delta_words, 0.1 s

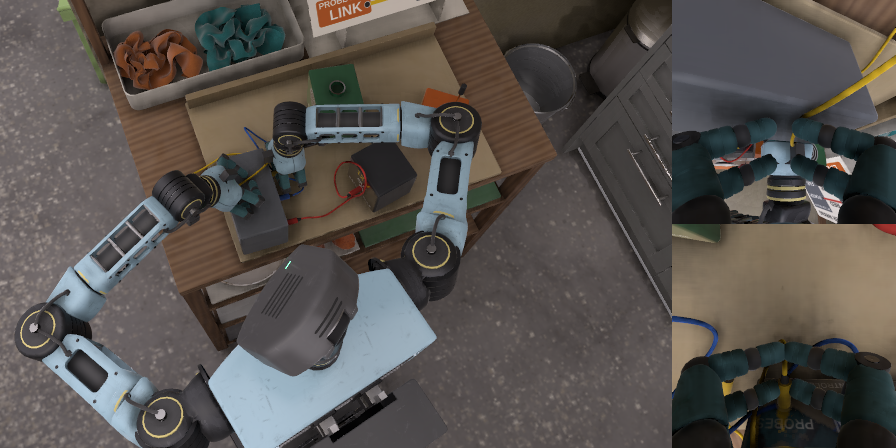R -18 1375 592, -5 100 -2, 36 0 -93, 0, tips 19 -5 109, 19 6 109, -19 11 108, -19 -11 108. L -92 1274 520, 47 77 42, -65 -2 76, 11, tips 19 14 109, 19 -13 109, -19 -14 109, -19 14 109. Base. Camera 2285, 6 94 33, 100 -7 0

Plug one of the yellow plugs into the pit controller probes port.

R right 3 down 1 away 2 tipaway 0t500507495i500491492m500491494r500507494 L down 14 tipright 1 open 11t500504505i500492506m500499500r500501500 B500500500
